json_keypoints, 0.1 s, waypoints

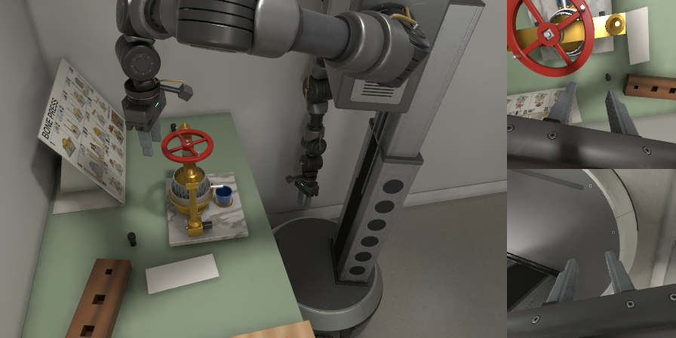R 83 -173 397, 3 24 -97, 47 -86 -19, 40. L 547 285 1045, -1 -1 -100, 12 99 -1, 42. Base. Camera 326 942 1572, -1 -75 -66, -100 -4 6
{"right": {"points": [79.0, -201.7, 513.9, 68.4, -147.8, 403.1, 96.7, -199.1, 391.6]}, "left": {"points": [548.0, 285.7, 1165.3, 550.9, 315.7, 1045.1, 543.6, 253.7, 1045.6]}, "base": [0.0, 0.0, 0.000]}

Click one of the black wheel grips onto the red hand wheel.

{"right": {"points": [78.5, -202.6, 514.1, 68.0, -148.7, 403.2, 96.2, -200.0, 391.7]}, "left": {"points": [572.6, 315.6, 1128.7, 576.9, 345.5, 1008.4, 568.2, 283.7, 1009.0]}}
